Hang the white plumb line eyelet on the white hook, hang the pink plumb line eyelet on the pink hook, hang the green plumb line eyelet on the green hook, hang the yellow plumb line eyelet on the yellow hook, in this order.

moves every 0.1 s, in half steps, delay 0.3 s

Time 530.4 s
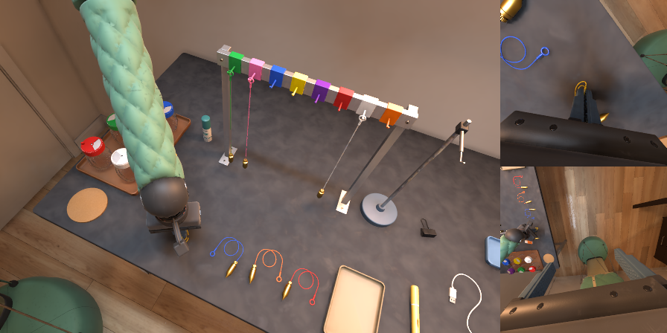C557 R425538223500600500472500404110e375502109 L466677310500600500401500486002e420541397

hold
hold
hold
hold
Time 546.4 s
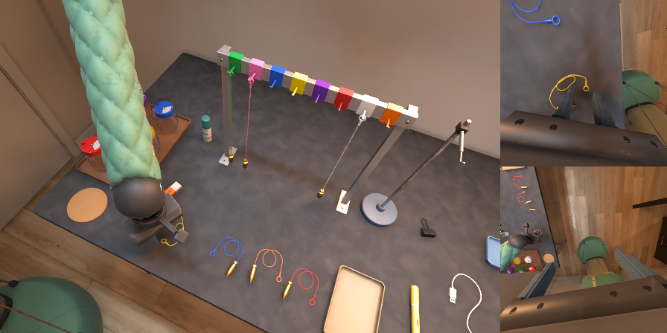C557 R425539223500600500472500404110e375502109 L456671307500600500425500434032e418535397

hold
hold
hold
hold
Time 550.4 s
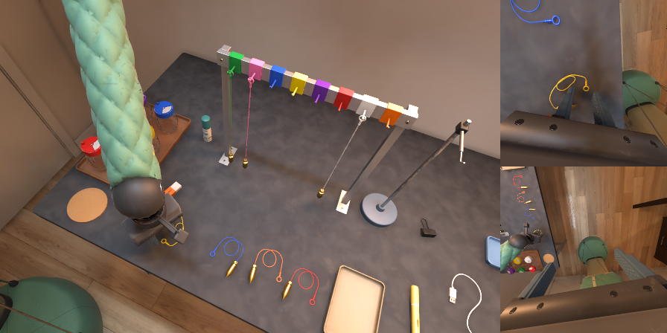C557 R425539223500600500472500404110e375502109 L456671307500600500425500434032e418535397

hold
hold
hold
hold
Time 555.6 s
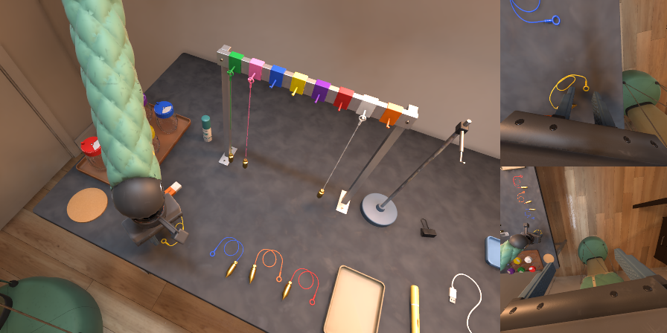C557 R425539223500600500472500404110e375502109 L456671307500600500425500434032e418535397

hold
hold
hold
hold
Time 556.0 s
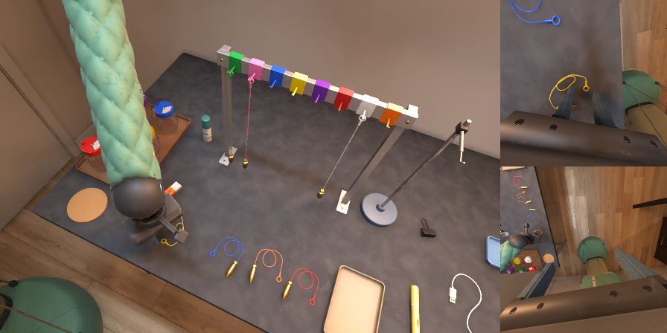C557 R425539223500600500472500404110e375502109 L456671307500600500425500434032e418535397

hold
hold
hold
hold
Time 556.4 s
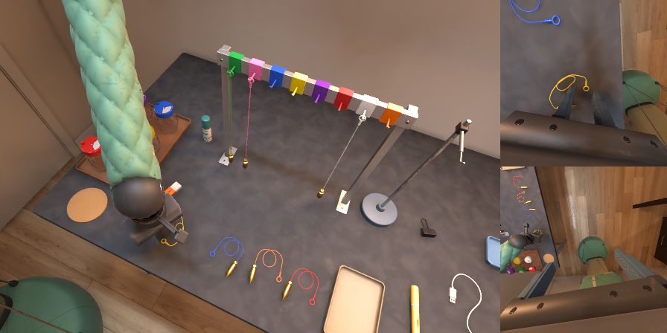C557 R425539223500600500472500404110e375502109 L456671307500600500425500434032e418535397

hold
hold
hold
hold
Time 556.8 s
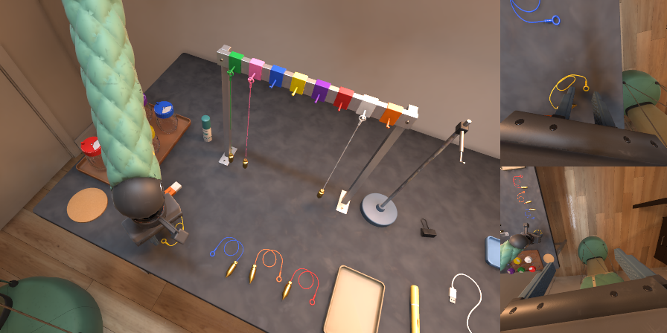C557 R425539223500600500472500404110e375502109 L456671307500600500425500434032e418535397

hold
hold
hold
hold
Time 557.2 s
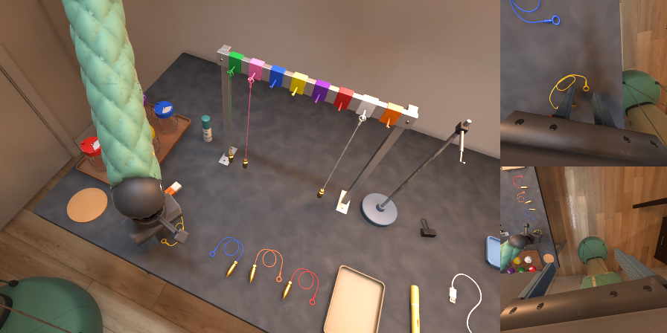C557 R425539223500600500472500404110e375502109 L456671307500600500425500434032e418535397

hold
hold
hold
hold
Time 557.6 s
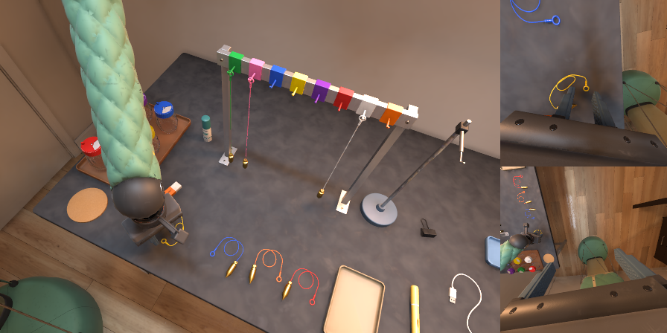C557 R425539223500600500472500404110e375502109 L456671307500600500425500434032e418535397

hold
hold
hold
hold
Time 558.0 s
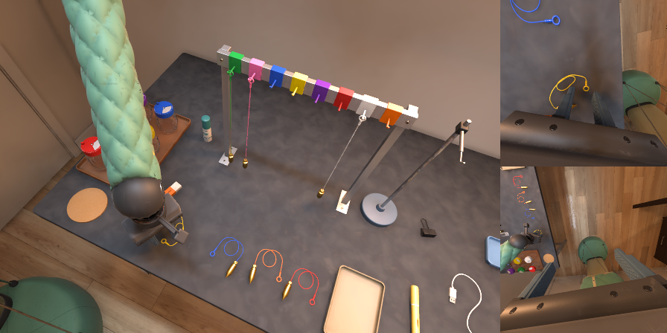C557 R425539223500600500472500404110e375502109 L456671307500600500425500434032e418535397

hold
hold
hold
hold
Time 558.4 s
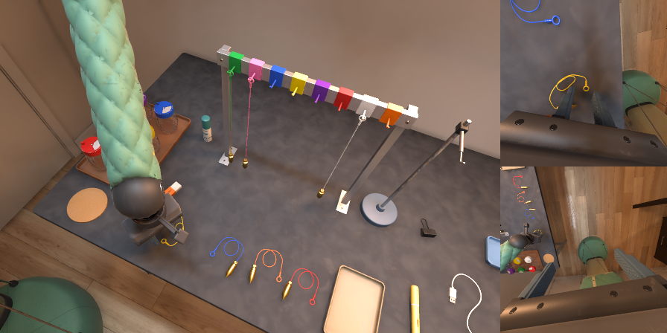C557 R425539223500600500472500404110e375502109 L456671307500600500425500434032e418535397

hold
hold
hold
hold
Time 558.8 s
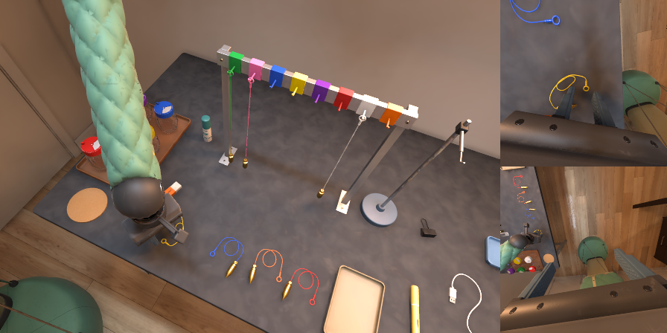C557 R425539223500600500472500404110e375502109 L456671307500600500425500434032e418535397

hold
hold
hold
hold
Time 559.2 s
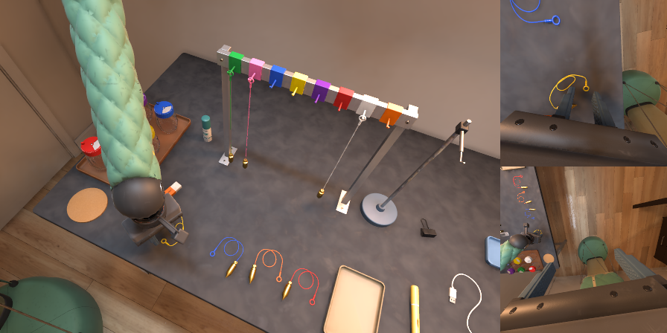C557 R425539223500600500472500404110e375502109 L456671307500600500425500434032e418535397

hold
hold
hold
hold
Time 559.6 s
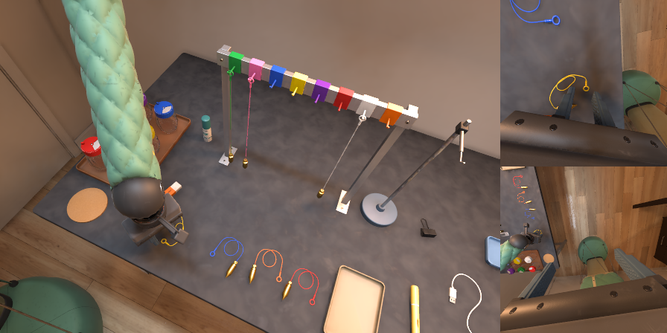C557 R425539223500600500472500404110e375502109 L456671307500600500425500434032e418535397

hold
hold
hold
hold
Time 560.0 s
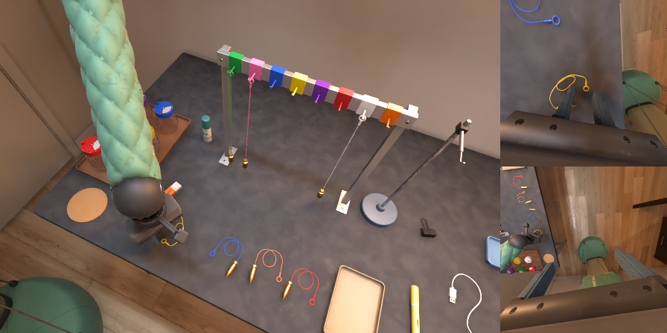C557 R425539223500600500472500404110e375502109 L456671307500600500425500434032e418535397

hold
hold
hold
hold
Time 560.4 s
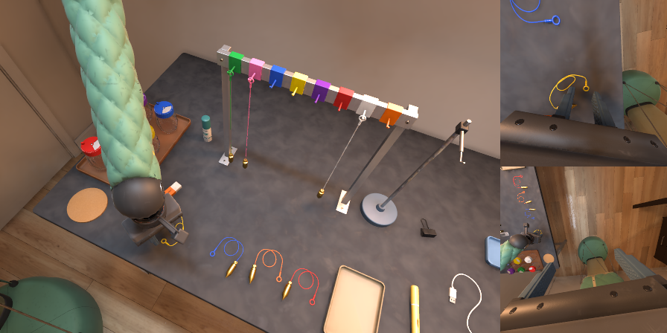C557 R425539223500600500472500404110e375502109 L456671307500600500425500434032e418535397

hold
hold
hold
hold
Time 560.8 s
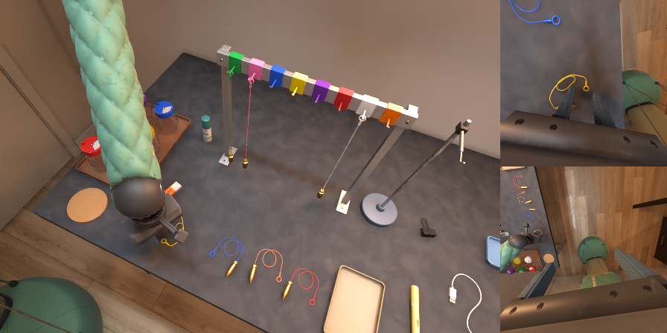C557 R425539223500600500472500404110e375502109 L456671307500600500425500434032e418535397

hold
hold
hold
hold
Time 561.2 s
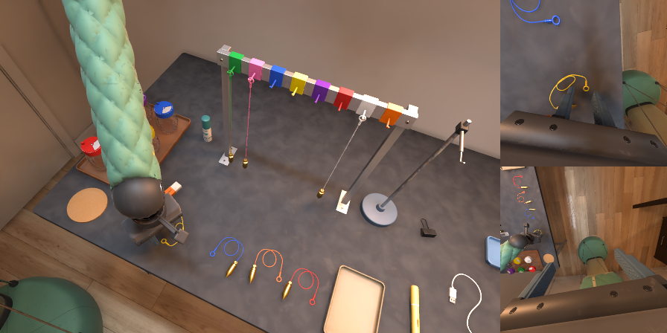C557 R425539223500600500472500404110e375502109 L456671307500600500425500434032e418535397

hold
hold
hold
hold
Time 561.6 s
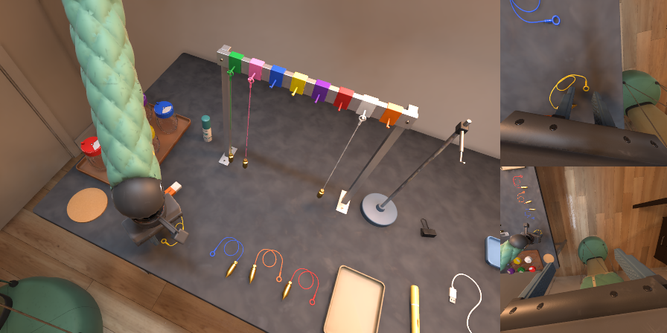C557 R425539223500600500472500404110e375502109 L456671307500600500425500434032e418535397

hold
hold
hold
hold
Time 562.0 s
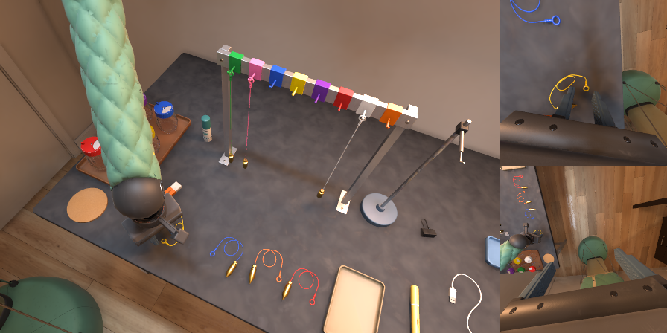C557 R425539223500600500472500404110e375502109 L456671307500600500425500434032e418535397

hold
hold
hold
hold
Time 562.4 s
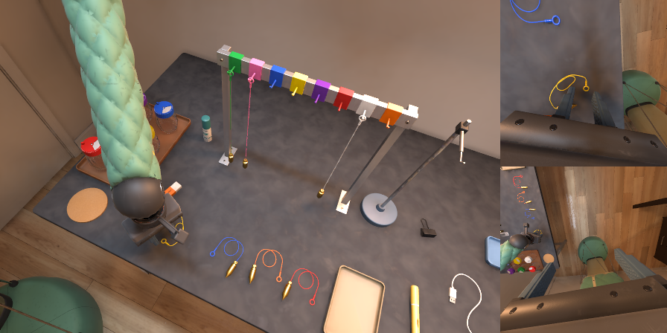C557 R425539223500600500472500404110e375502109 L456671307500600500425500434032e418535397

L496500499500496500500
L497504497500492500500
L495506496500488500500
L495506496500484500497
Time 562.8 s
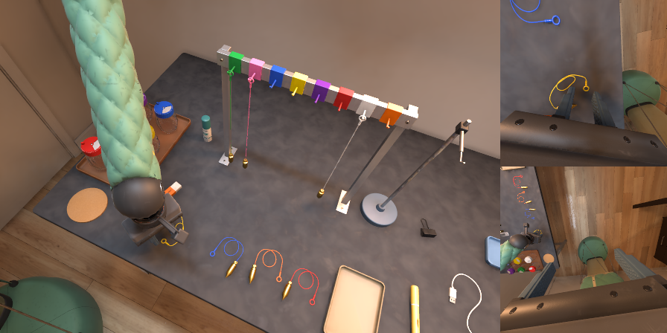C557 R425538223500600500472500404110e375502109 L456672307500600500425499433032e418535396

L494506498501482498500
L496506499501482498500
L496504499500484500497
L496504499500486500494
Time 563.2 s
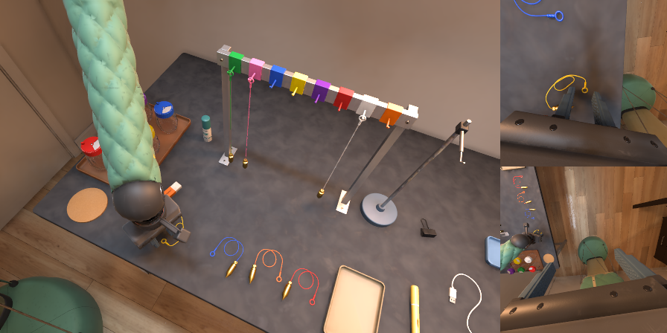C557 R426539223500600500472500404110e375502109 L456674307500600500433500426029e419536396

L496502499500490500500
L497502497500492500496
L497504497
L496508499
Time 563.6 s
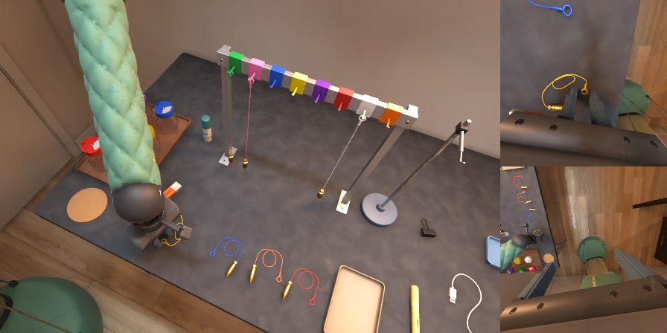C557 R425538223500600500472500404110e375502109 L455675306500600500441500420023e420537395

L496508499
L498506499
hold
hold
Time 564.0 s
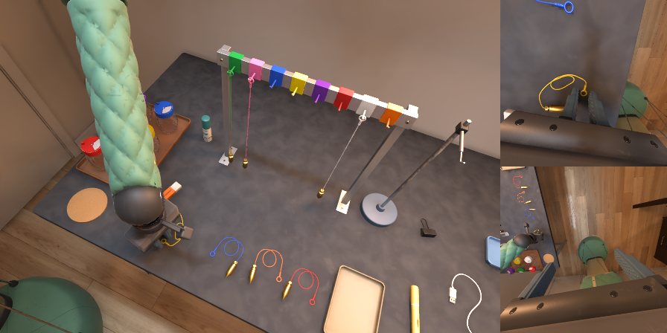C557 R425539223500600500472500404110e375502109 L455677306500600500442500418019e421537394

L498498499500498500481
hold
L496498499
hold
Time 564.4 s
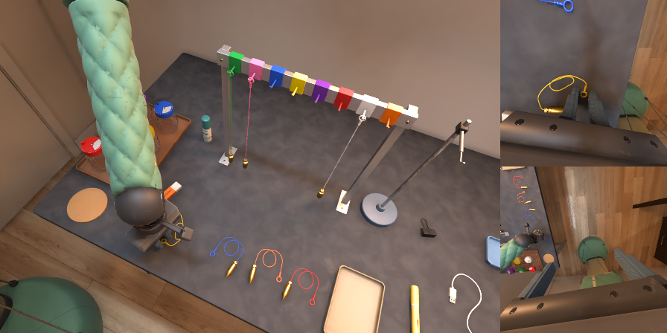C557 R425538223500600500472500404110e375502109 L455678306500600500443500418014e421538394

hold
hold
hold
hold
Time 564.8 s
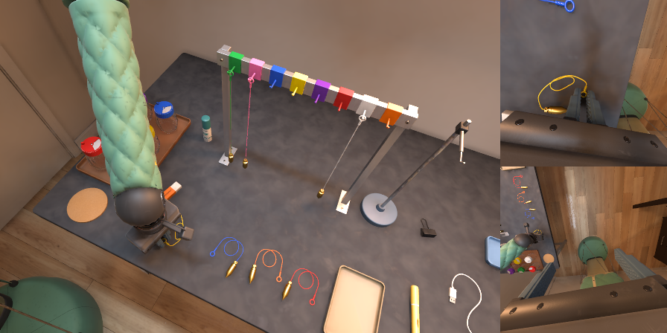C557 R426539223500600500472500404110e375502109 L455678306500600500443500418012e421538394

hold
hold
hold
hold
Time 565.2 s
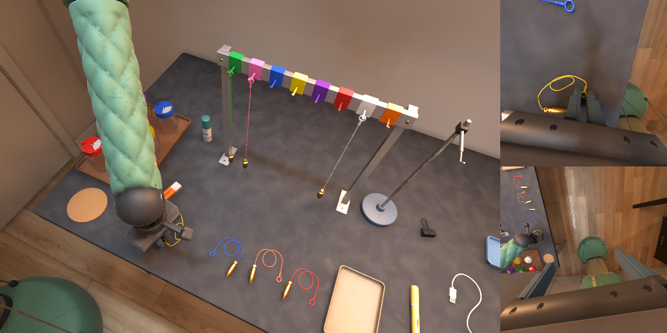C557 R425539223500600500472500404110e375502109 L455678306500600500443500418012e421538394

hold
hold
hold
hold
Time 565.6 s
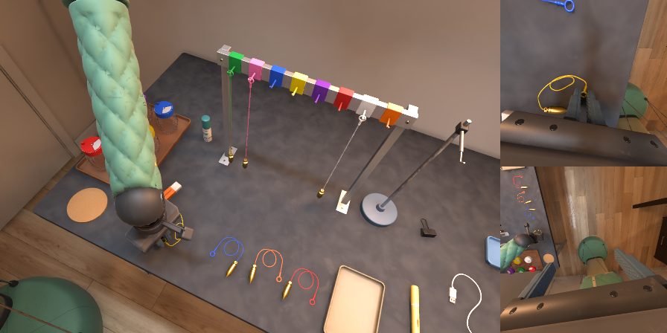C557 R425539223500600500472500404110e375502109 L455678306500600500443500418012e421538394

hold
hold
hold
hold
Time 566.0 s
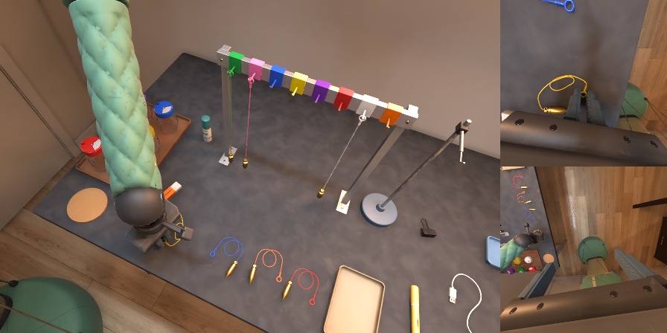C557 R425538223500600500472500404110e375502109 L455678306500600500443500418012e421538394

hold
hold
hold
hold
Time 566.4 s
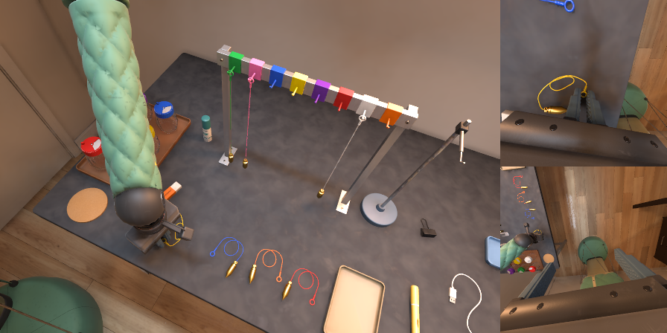C557 R425539223500600500472500404110e375502109 L455678306500600500443500418012e421538394

hold
hold
hold
hold
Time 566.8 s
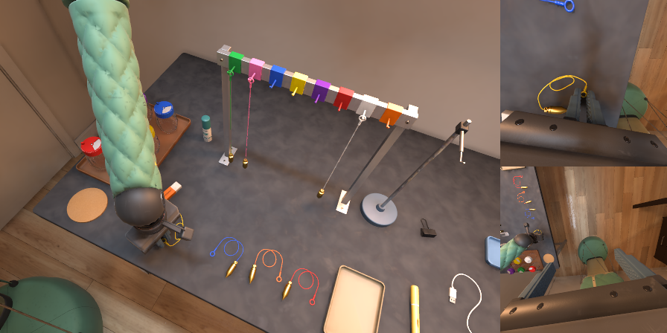C557 R425539223500600500472500404110e375502109 L455678306500600500443500418012e421538394

hold
hold
hold
hold
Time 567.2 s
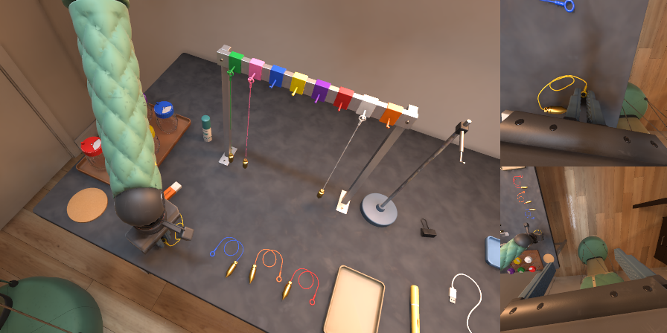C557 R425538223500600500472500404110e375502109 L455678306500600500443500418012e421538394

hold
hold
hold
hold
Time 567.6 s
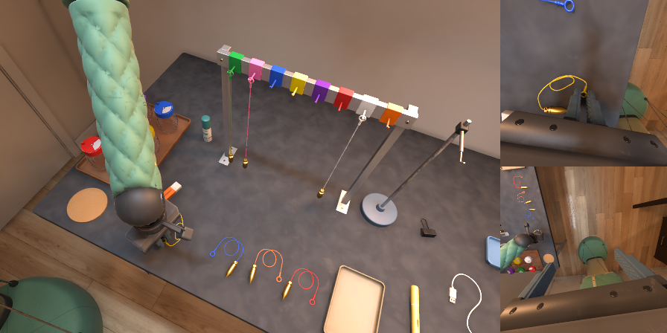C557 R425539223500600500472500404110e375502109 L455678306500600500443500418012e421538394

hold
hold
hold
hold
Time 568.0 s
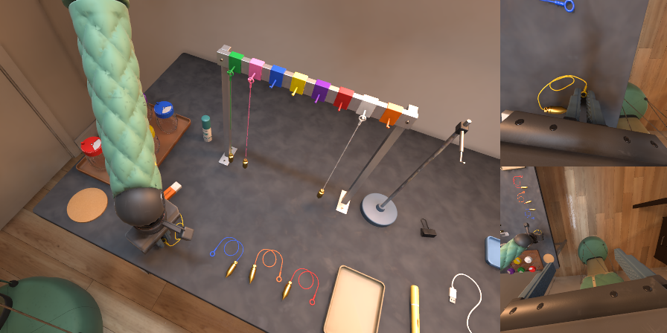C557 R425538223500600500472500404110e375502109 L455678306500600500443500418012e421538394

hold
hold
hold
hold
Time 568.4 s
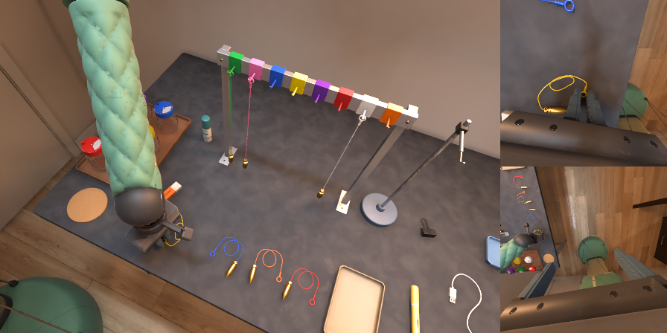C557 R425539223500600500472500404110e375502109 L455678306500600500443500418012e421538394

hold
hold
hold
hold
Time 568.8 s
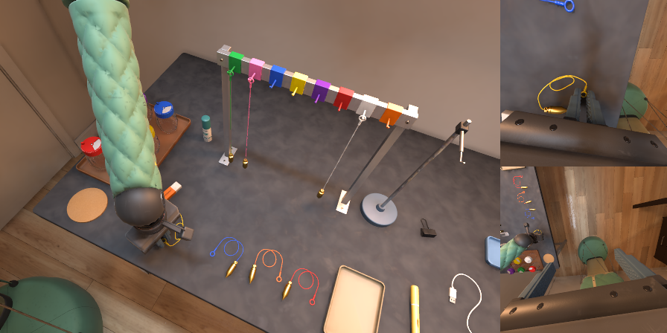C557 R425538223500600500472500404110e375502109 L455678306500600500443500418012e421538394

hold
hold
hold
hold
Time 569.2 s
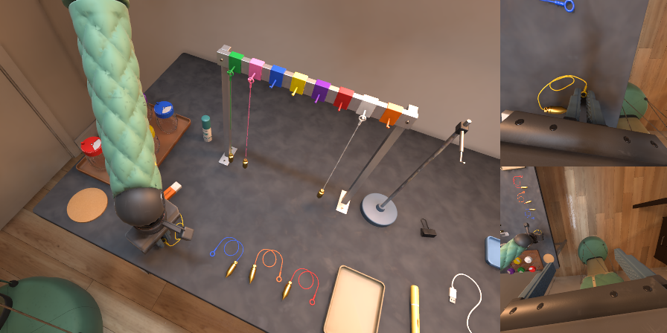C557 R425539223500600500472500404110e375502109 L455678306500600500443500418012e421538394

hold
hold
hold
hold
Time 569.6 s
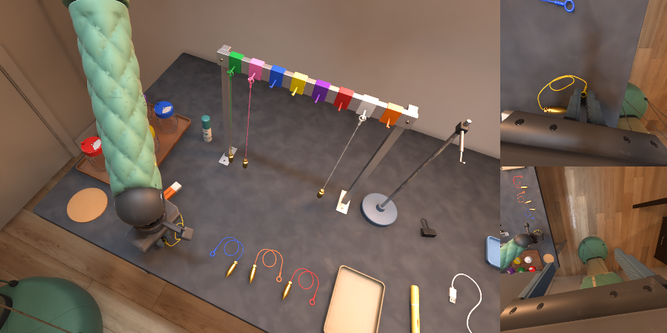C557 R425538223500600500472500404110e375502109 L455678306500600500443500418012e421538394

hold
hold
hold
hold
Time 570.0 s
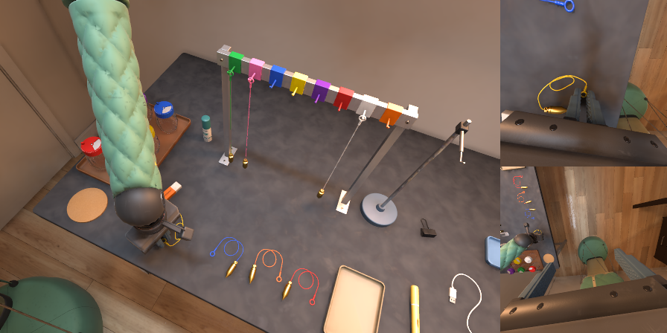C557 R425538223500600500472500404110e375502109 L455678306500600500443500418012e421538394

hold
hold
hold
hold
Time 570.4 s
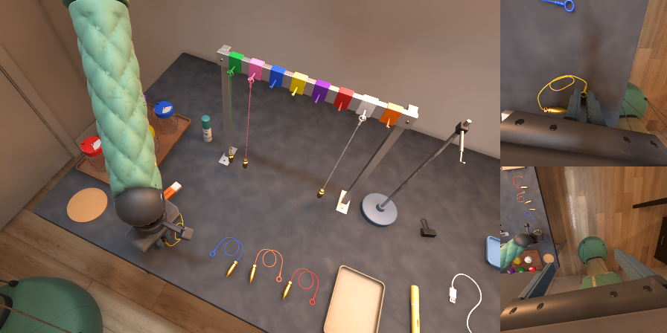C557 R425538223500600500472500404110e375502109 L455678306500600500443500418012e421538394

hold
hold
hold
L496484499
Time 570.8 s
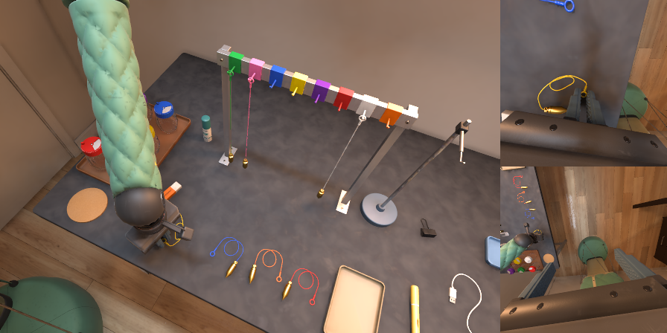C557 R425538223500600500472500404110e375502109 L455678306500600500443500418012e421538394

L496466500
L497436503503502499500
L493410508505506498500
L490392515510512495500e456458524
